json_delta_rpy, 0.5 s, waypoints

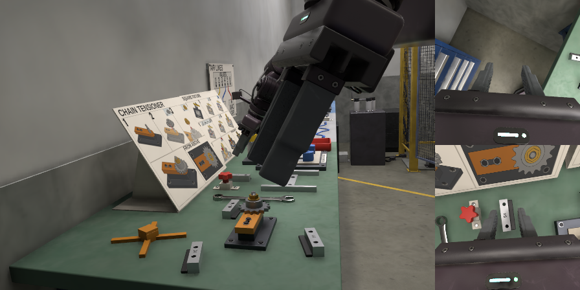R 346 -445 96, 48 -23 -85, -43 -90 0, 34. L 412 350 253, 50 0 -87, 0 -100 0, 48. Base. Camera 468 627 319, -5 -98 -18, -99 7 -8

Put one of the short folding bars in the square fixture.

{"right": {"position": {"x": 5.5, "y": 7.1, "z": -30.7}, "rotation": {"roll": 0.0, "pitch": -0.4, "yaw": 2.9}, "grip": 0.28}, "left": {"position": {"x": 0.4, "y": -0.1, "z": -0.1}}, "base": {"forward": -0.1, "left": 0.1, "turn_left": 0.0}}
